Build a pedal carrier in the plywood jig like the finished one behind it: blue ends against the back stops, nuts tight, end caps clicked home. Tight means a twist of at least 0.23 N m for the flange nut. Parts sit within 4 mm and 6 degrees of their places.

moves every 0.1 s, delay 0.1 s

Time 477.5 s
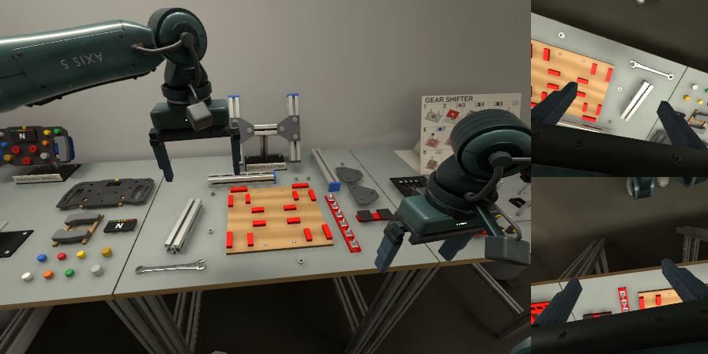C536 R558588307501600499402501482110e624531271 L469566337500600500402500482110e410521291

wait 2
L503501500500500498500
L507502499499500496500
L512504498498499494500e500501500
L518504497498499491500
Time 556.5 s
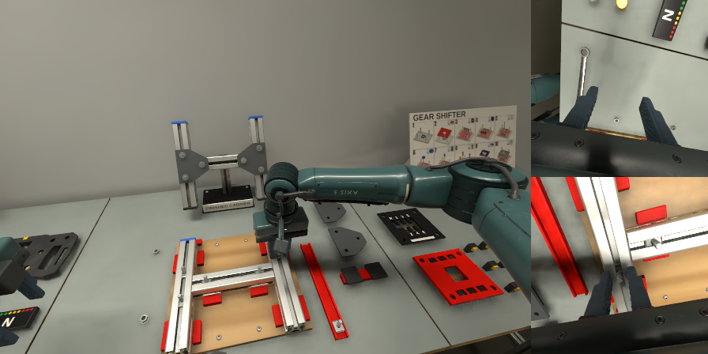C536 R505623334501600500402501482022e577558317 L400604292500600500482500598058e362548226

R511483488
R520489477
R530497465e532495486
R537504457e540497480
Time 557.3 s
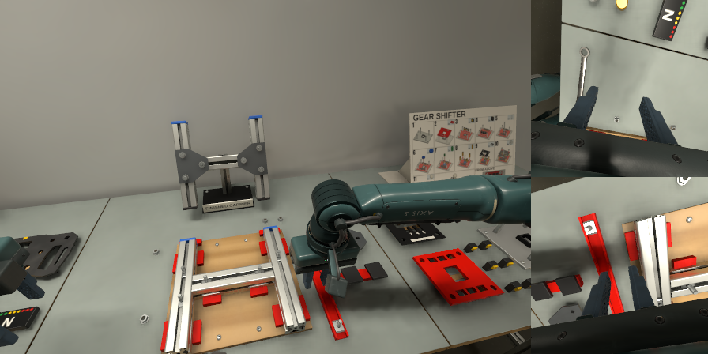C536 R525618311500600500402500482026e599554306 L400604292500600500482500598058e362548226

R520513477
R510513488
hold
hold
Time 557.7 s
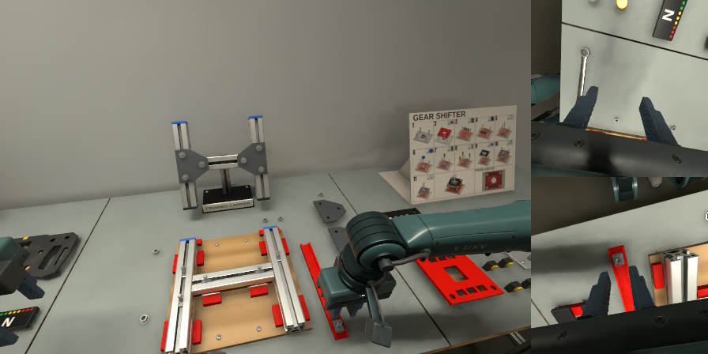C536 R534622300500600500402500482026e608556298 L400604292500600500482500598058e362548226

hold
R500510500
R500519499500499500500
R501521498
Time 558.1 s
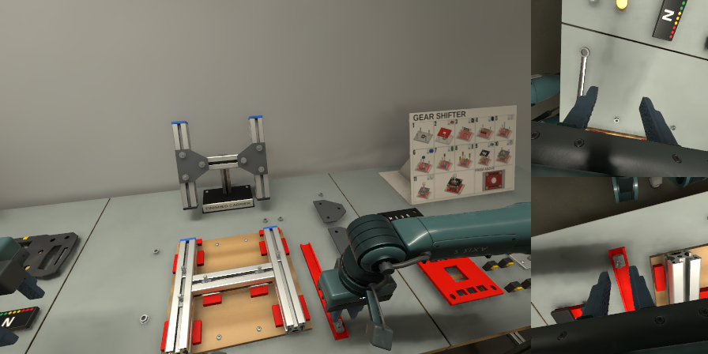C536 R534624300501600500402501482026e608556298 L400604292500600500482500598058e362548226

R500517500
R500511500
R500506500
hold
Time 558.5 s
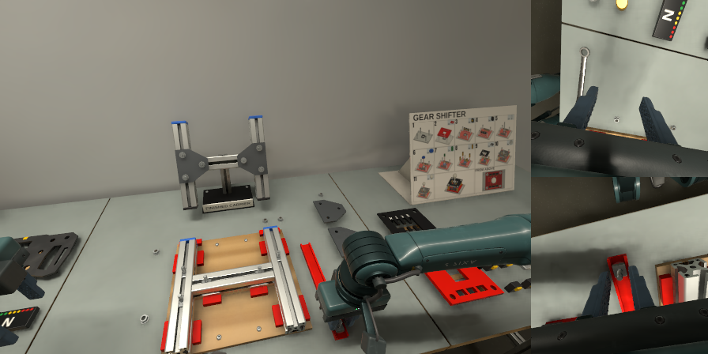C536 R535631300501600499402501481026e607560297 L400604292500600500482500598058e362548226

R500500500
R500499500500500500474
hold
hold
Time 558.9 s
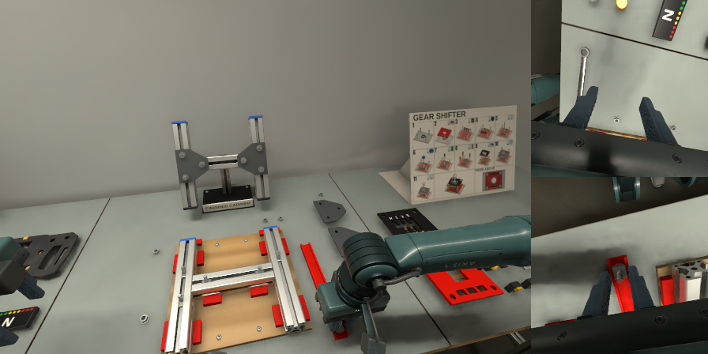C536 R535632300501600499402501481025e607560297 L400604292500600500482500598058e362548226

hold
hold
hold
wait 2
R500493500
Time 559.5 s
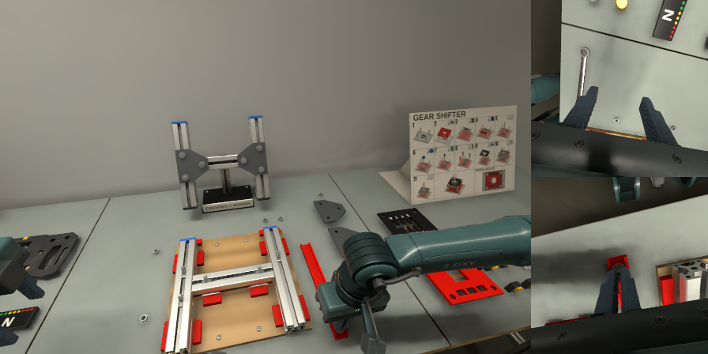C536 R535632300501600499402501481006e607560297 L400604292500600500482500598058e362548226

R499484500
R496477499
R490475496
R476476493e479494522
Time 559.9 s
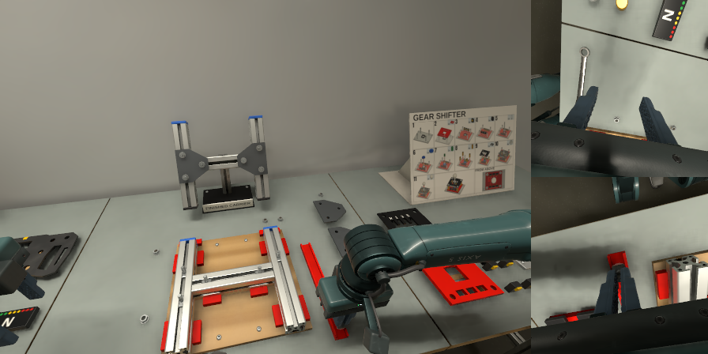C536 R534626300501600500402500481006e607558298 L400604292500600500482500598058e362548226

R462480489e463499533
R456490487e452505535
R459500487e452508529
R472511490
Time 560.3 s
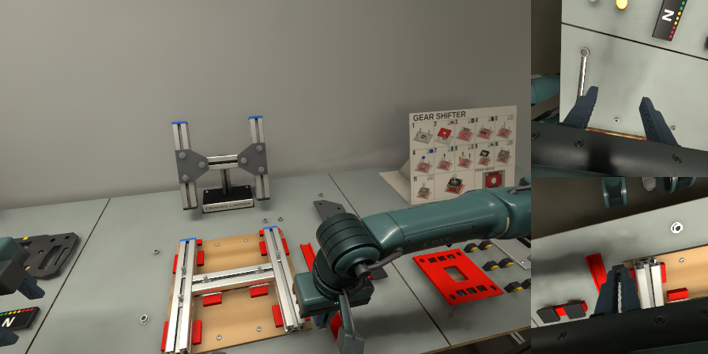C536 R521618296501600500402501481006e594558309 L400604292500600500482500598058e362548226

R487516496
R496513499
R499505500
hold
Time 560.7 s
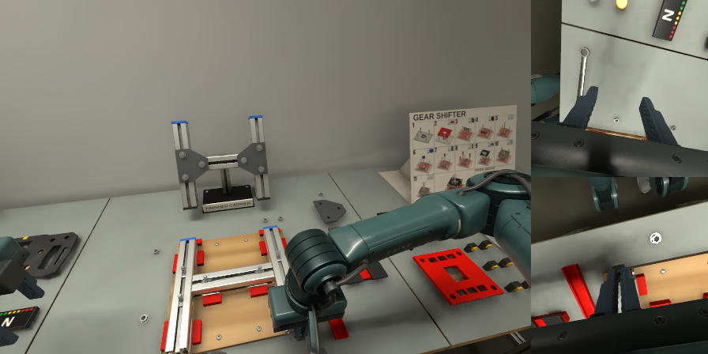C536 R513623293501600500402501481006e584561313 L400603292500600500482500598058e362548226

R501500499500501500500
R501500500
hold
hold
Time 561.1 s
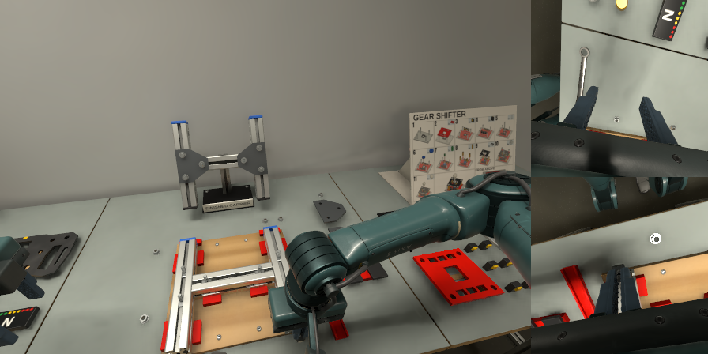C536 R513623293501600500402501482006e585561313 L400603292500600500482500598058e362548226

R499499505
R498499509
R498500507
hold
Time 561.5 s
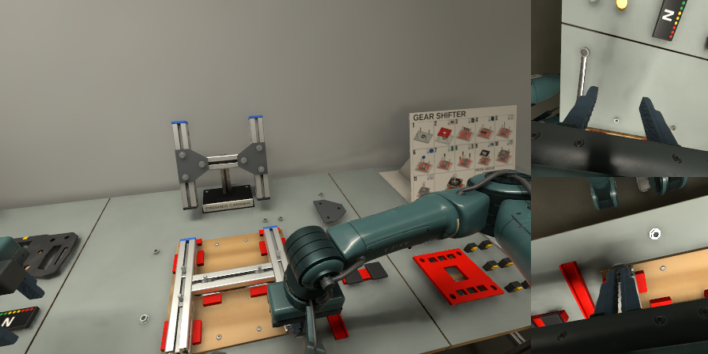C536 R512623295501600499402501482006e585561313 L400604292500600500482500598058e362548226

hold
hold
R498500510
R496500520
R494500531
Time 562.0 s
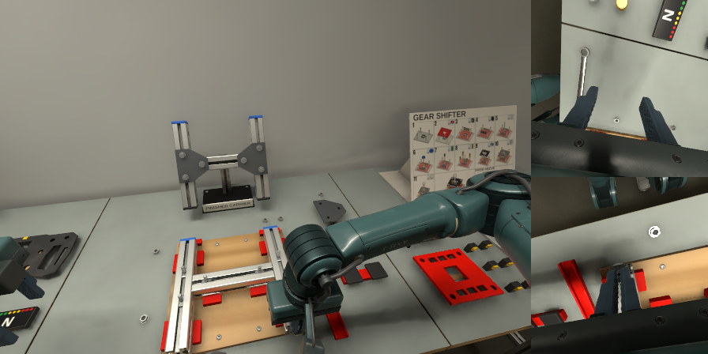C536 R512623297501600500402501482006e584561314 L400604292500600500482500598058e362548227

R493500537
R493500539
R494500536
R495500526
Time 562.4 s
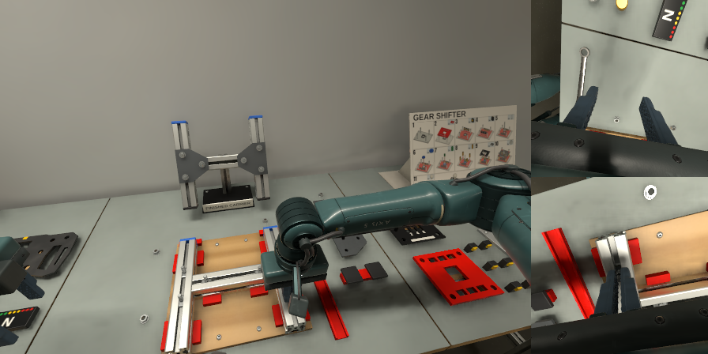C536 R509623311501600499402501482006e583559314 L400604292500600500482500598058e362548226

R497500515
hold
R500500502
hold
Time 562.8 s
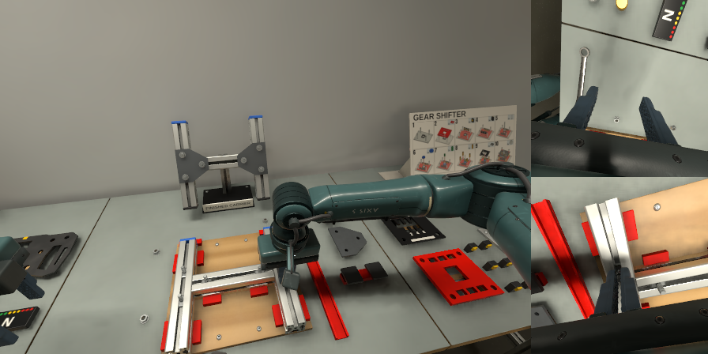C536 R508623319501600499402501482006e582559315 L400604292500600500482500598058e362548226

hold
R500500500500500500516
hold
hold
hold
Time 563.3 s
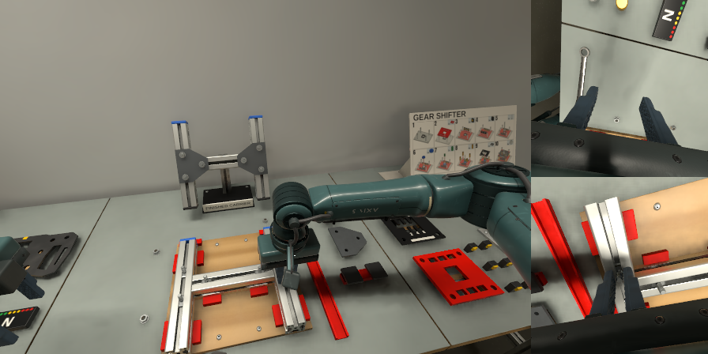C536 R508623319501600500402501482017e582559315 L400604292500600500482500598058e362548226

R500496500
R500488500
R505481504500500500540
R515477510500500500540
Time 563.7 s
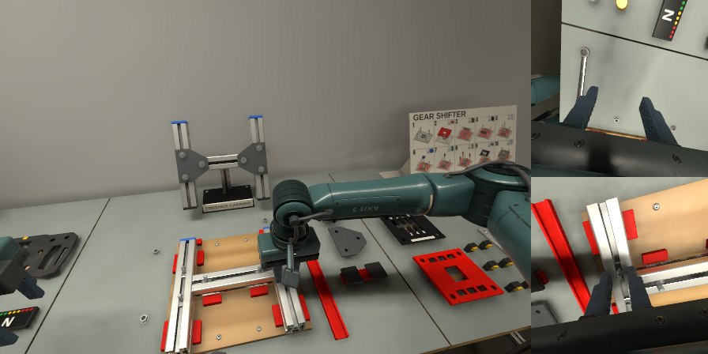C536 R508621319501600500402501482022e582558315 L400604292500600500482500598058e362548226

R530483521500500500540
R545497532500501500540
R555509540499501500540
R558514541500501500540
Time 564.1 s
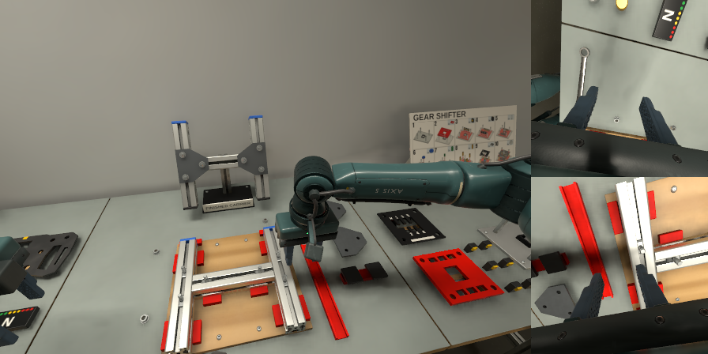C536 R517615325501600500402501482045e592554311 L400604292500600500482500598058e362548226

R557515541500501500540
R556515541500501500536e519499484
R550514537e513496489
R541511529e508498493
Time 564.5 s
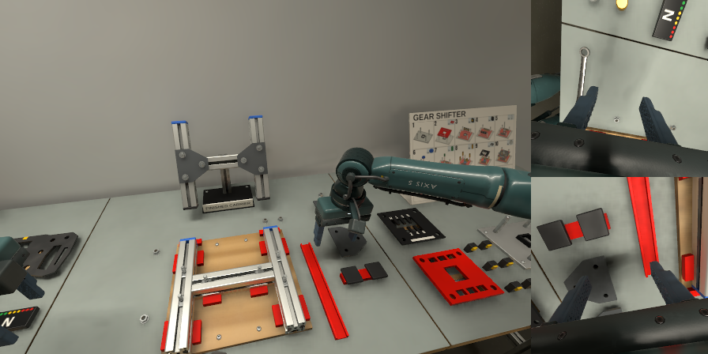C536 R543621344500600499401500484085e603554302 L400604292500600500482500598058e362548226

R526507518501500499500
R511502508
hold
hold
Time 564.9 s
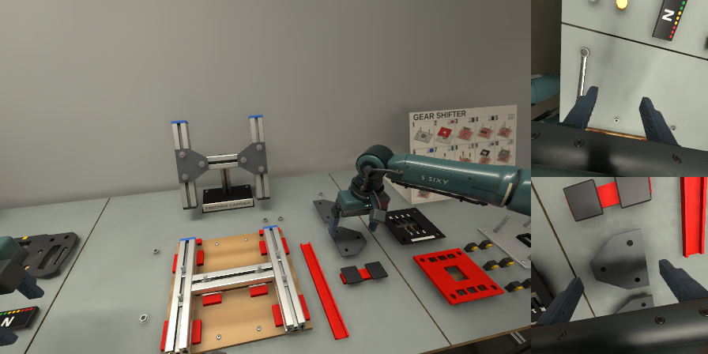C536 R555624352501600499401500484103e606553300 L400603292500600500482500598058e362548226

hold
hold
R500509500
R500518501
R500522500
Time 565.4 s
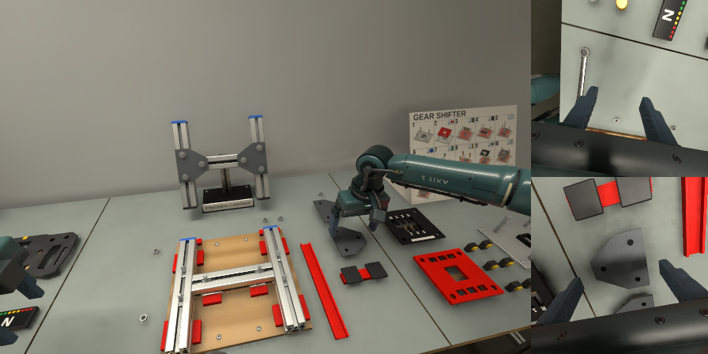C536 R556625353501600499401501484103e606554300 L400603292500600500482500598058e362548227

R500518500500499500500
R500512500
hold
R500501500
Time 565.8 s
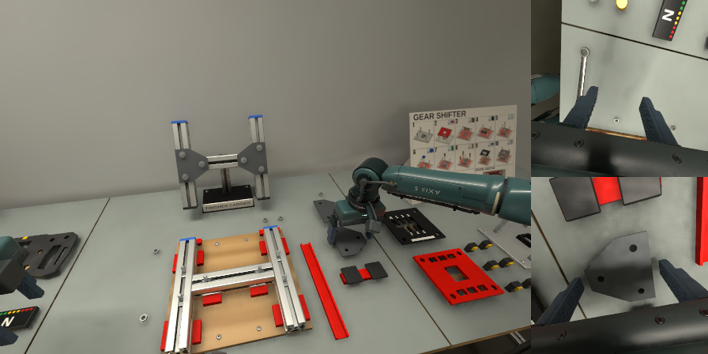C536 R556633353501600499401501483103e604556301 L400603292500600500482500598058e362548226

R501500500500500500460
R501500500500500500460
R500500500500500500460
R500500500500500500460
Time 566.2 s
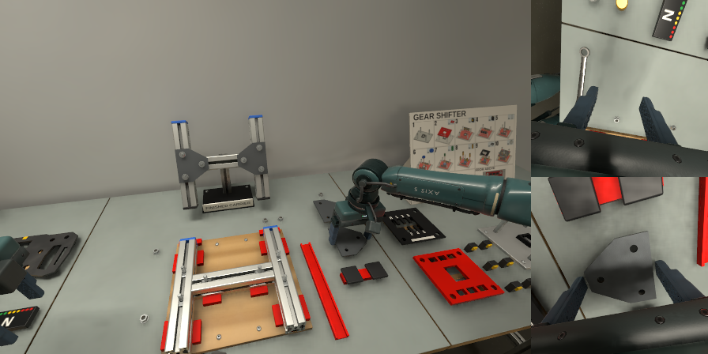C536 R556633353501600499401501483089e604556301 L400603292500600500482500598058e362548226

R500500500500500500490
R500500500500500500490
R500500500500500500490
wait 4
R500495500
R499489500
R495478499
